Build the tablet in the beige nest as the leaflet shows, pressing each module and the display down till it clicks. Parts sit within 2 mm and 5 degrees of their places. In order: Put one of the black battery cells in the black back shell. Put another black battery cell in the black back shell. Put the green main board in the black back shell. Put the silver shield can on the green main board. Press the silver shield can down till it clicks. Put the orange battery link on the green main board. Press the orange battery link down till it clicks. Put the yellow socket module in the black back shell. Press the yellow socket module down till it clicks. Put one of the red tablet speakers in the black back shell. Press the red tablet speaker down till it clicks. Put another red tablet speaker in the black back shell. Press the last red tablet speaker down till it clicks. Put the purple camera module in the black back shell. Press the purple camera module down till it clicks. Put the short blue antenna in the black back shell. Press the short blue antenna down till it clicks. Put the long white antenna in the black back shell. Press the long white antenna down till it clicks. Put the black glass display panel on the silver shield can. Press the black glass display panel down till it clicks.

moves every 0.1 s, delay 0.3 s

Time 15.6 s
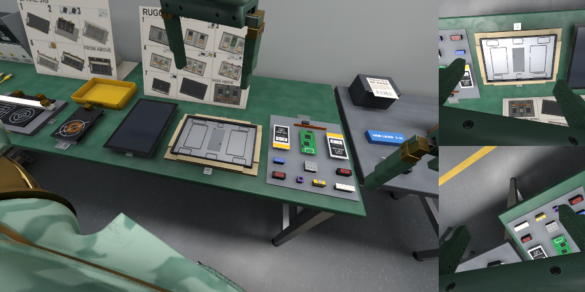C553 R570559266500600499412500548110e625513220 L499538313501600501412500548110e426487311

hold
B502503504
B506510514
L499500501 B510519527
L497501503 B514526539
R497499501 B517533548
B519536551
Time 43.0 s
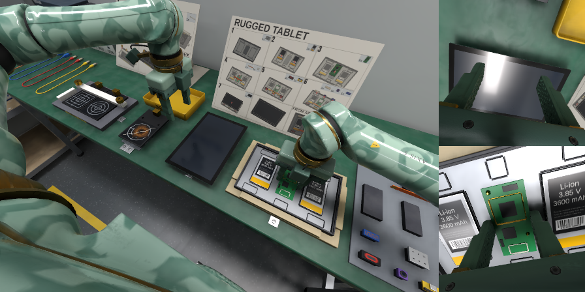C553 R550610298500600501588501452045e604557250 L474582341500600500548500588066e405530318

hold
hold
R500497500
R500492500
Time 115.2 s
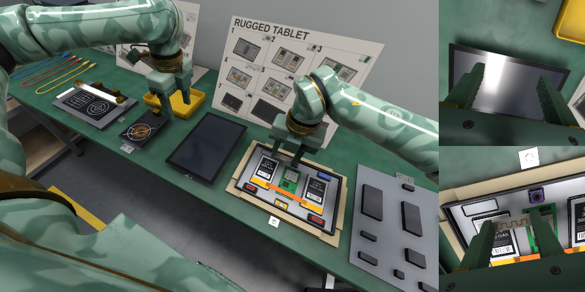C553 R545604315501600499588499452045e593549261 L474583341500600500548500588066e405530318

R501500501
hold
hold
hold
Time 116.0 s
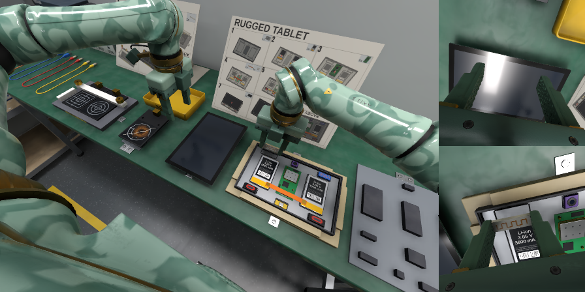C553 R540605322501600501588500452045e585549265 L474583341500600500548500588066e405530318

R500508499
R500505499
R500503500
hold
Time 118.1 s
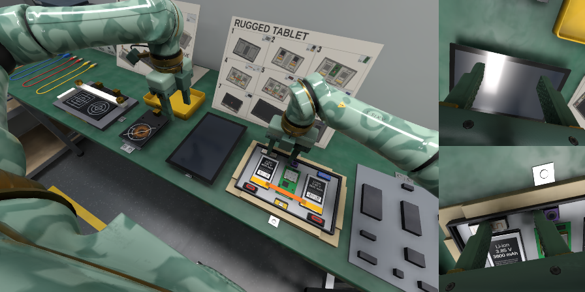C553 R547609319500600500588500453052e591551261 L474583341500600500548500588066e405530318

R499487500499499498500 L500499500499500499500
R497481499500496499500e498490503 L500500499
R490480500501487500500e496489504 L500504499500500499500
R483482501501478500500e492487507 L501508499500500498500
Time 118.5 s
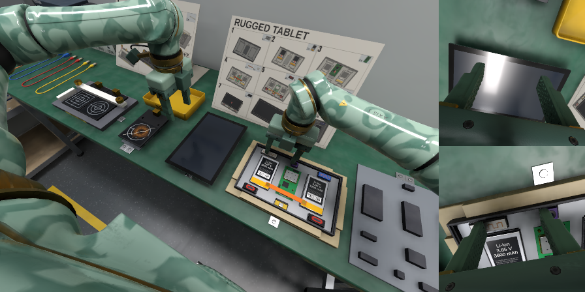C553 R547607318501600499589499454066e591549261 L474582341501600499548500588066e405530318

R475488501501469499500e487488509 L500512499499500498500
R470495502502462499500 L499515500
R467498502503458500500 L500516499499500499500
R467499502502457501500 L501515499499500498500
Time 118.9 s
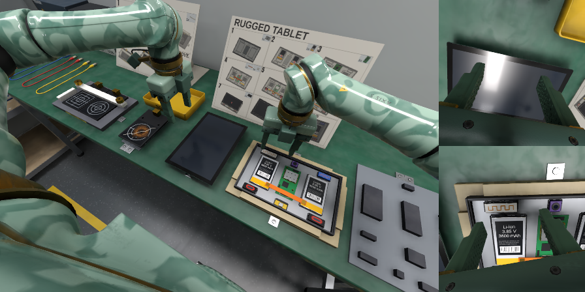C553 R542600319501600501597499476066e589545263 L474585341503600499548500588066e404531318

R467500502502458501500 L501515499499500498500
R467501502502458502500 L500515499
R469502501502460502500 L500515499500500498500
R472501501502465502500 L500513499
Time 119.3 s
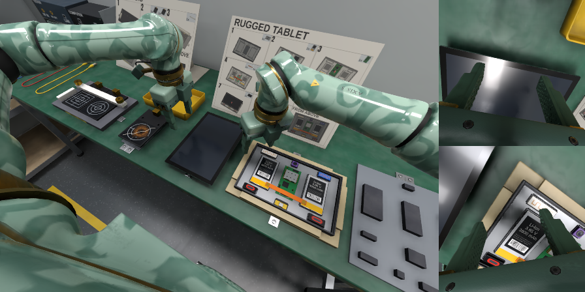C553 R526599320499600504589499546066e579541268 L474593341505600497548501588066e404534317

R479500500501474501500 L500510499500500499500
R487500500500484501500 L500506500
R495500500500493501500
hold
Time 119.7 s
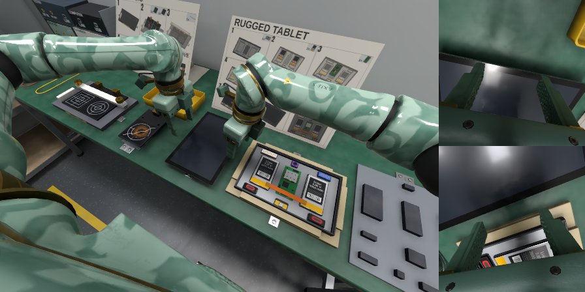C553 R514600320494600504554500584066e571540270 L474599341506600497548500588066e403537317

hold
R500500500500500500500
L500500500
hold
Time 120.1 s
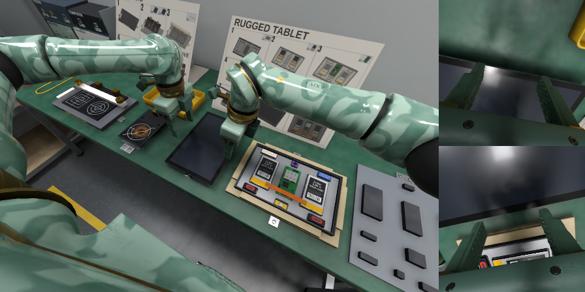C553 R512600320493600503548500588066e570540271 L474600341507600497548500588066e403537317

R501500499
R505504497e506507498 L499503503
R509510496501499500500 L498507506
R507514497 L499511504
R503516499 L500514500
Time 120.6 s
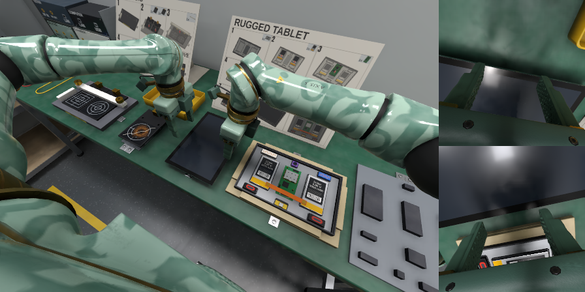C553 R513601320493600503548500588066e571541270 L474600341507600497548500588066e404537317

R499514499 L499514499
R498511499 L500510499500500499500
R498506501 L502505499
R498501501 L503501498
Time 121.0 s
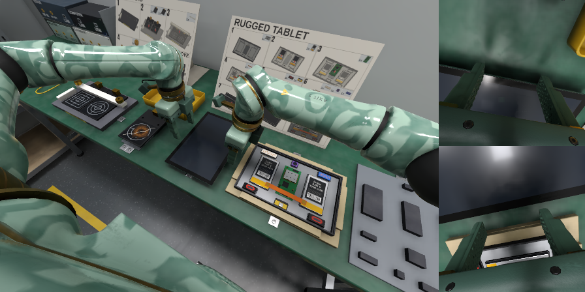C553 R515607319493600504547500588066e573545269 L474606343506600496548500588066e404539317

R497499501 L503500498499500500500
R496499501501500501500 L503500497499500499500
R495499502501500502500 L504500497499500498500
R494499503501500502500 L506499496
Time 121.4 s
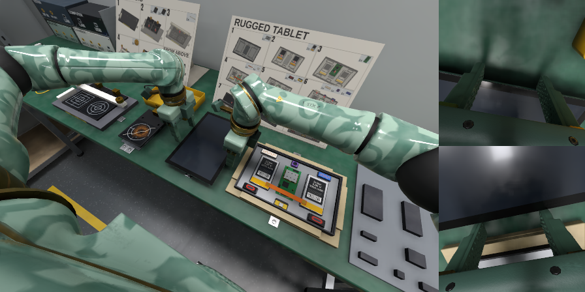C553 R514609320493600504547500588066e572546270 L475608342507600496548500588066e405540318

L506499496499500498500
hold
hold
R494497502 L506497495
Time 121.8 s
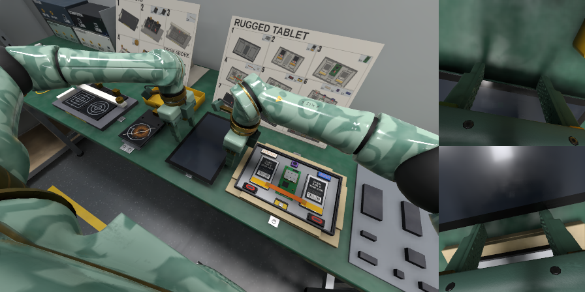C553 R514609320493600504548500588066e571546270 L475608343507600496548500588066e405540318

R494494502 L506494495
R495489500502501503500 L508489495498502497500
R497485497502503503500 L511486495498504497500
R500484494502506502500 L516486494499506498500
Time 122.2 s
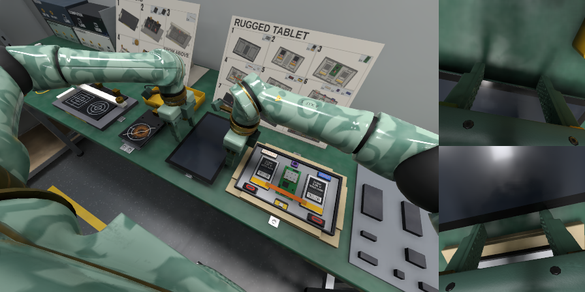C553 R514609320493600504547500588066e571546270 L475608342507600496548500588066e405540317

R502487491501508502500 L520488494499509498500
R504491487501511502500 L526492493498512498500
R506494483502514502500 L530495492498515497500
R508496481502517502500 L535497491498517497500
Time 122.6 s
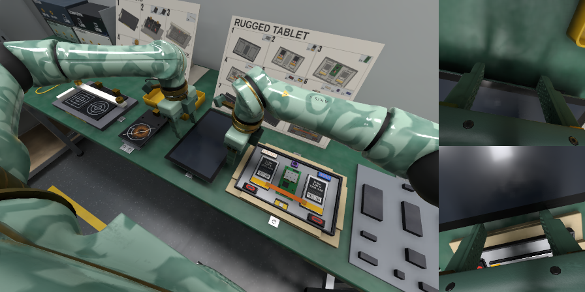C553 R516604317493600505553500585067e576543269 L478602342507600496553500585066e407538319

R508498481501518502500 L537499490498519498500
R509498481502518502500 L539499489498519498500
R509498482502518502500 L539499488498519497500
R508498483502519502500e516510490 L539499487498519497500
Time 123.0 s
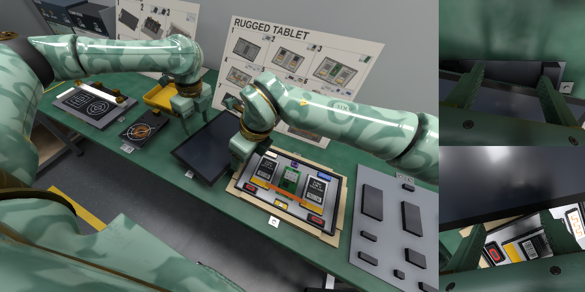C553 R520603310494600506569499573067e583543266 L487601342506600494569500573066e415539323

R508498485502518502500 L539499486498519498500
R508498486502518502500 L539499485498519498500
R509498486502519502500 L540499484498519498500
R508498488502519501500 L539500482498519498500
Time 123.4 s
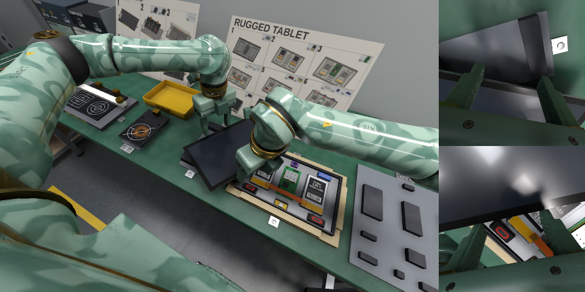C553 R525603300496600508586499550067e591546262 L502601340504600492586501550066e429540328

R509498489502519501500 L539500481497519498500
R509498490503519501500 L539500481497519499500
R509498491503519501500 L538500480498519499500
R510498492502519500500 L538500478498519499500
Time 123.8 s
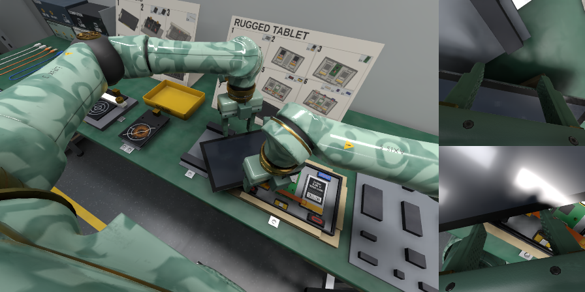C553 R529603291499600508598499521067e597549258 L520601336501600492598501521066e450542330

R510498493502519500500 L537500478497520499500
R510499494503519500500e509500493 L537500477497520499500
R511499495503519500500e509497494 L537500476498520499500
R511499497503518500500 L534501476498518500500
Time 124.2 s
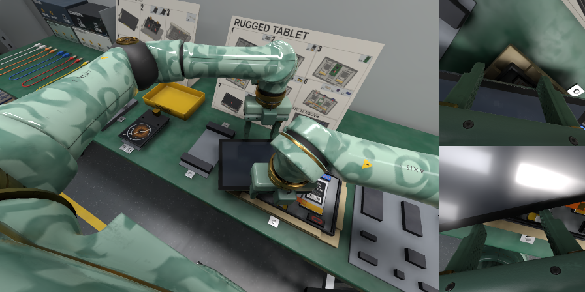C553 R533603284501600508600500493067e601551255 L536601330498600492600501493066e467544328

R511500498503517499500 L530502477498517500500
R510500500503514499500e506496496 L524502479498514500500
R508500502502511499500e505490498 L517502482498511500500
R507499504502508499500e503493498 L511501486497508501500
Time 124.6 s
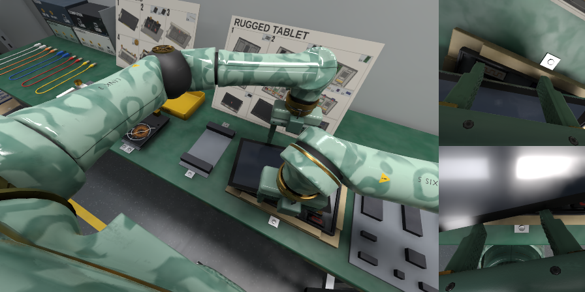C553 R536603280503600508595500469067e603551253 L550601324497600492595501469066e479545324

R506499505503505498500 L506501489497505501500
L502501491498503501500
hold
hold
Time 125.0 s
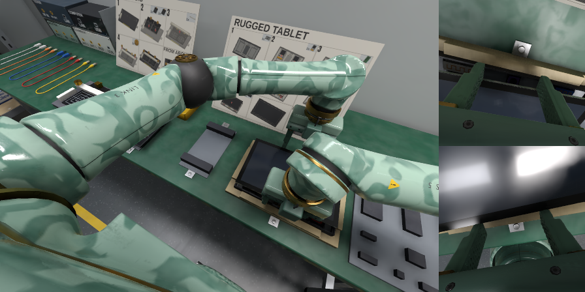C553 R539604279503600507589500455067e605550251 L559602319496600492589500454066e489546318

R503501505502502499500 L499504492497502501500
R503504505501502499500 L499508491497503502500
R503506505501502499500 L499510492497502502500
R503506505 L498510492497502502500
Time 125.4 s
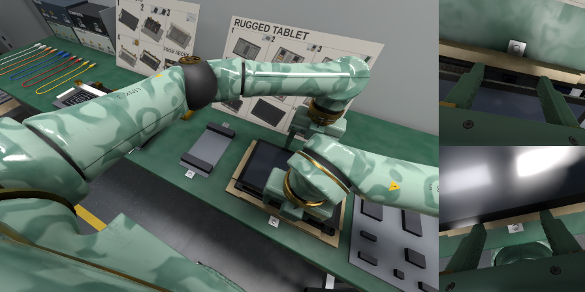C553 R539604278504600507588500453067e605551251 L560602319496600492588500453066e490547318

R503504506 L498507493
R503502506 L498504493
R502500504 L498502494
R502499503 L499501496
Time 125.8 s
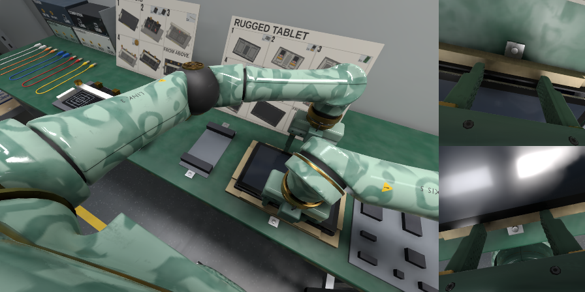C553 R539607278503600505588500452067e605553251 L560606318495599491587500451066e491549317

R501499502502501499500 L500500498
R500499500 L501500499498501501500
L500499500
R500497500 L500498500
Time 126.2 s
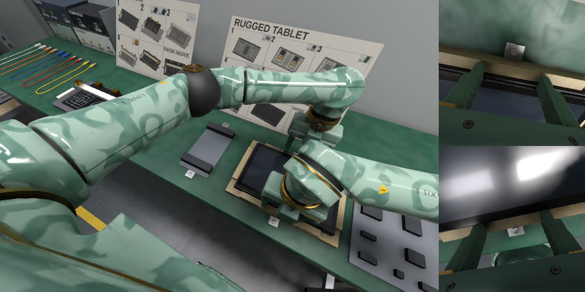C553 R539608278504600506587500452067e605553251 L560607318495599490587500451066e491549316

R500495501 L499496499
R502494503 L498494496
R506496509 L494495489
R509499515 L490498484e489496508
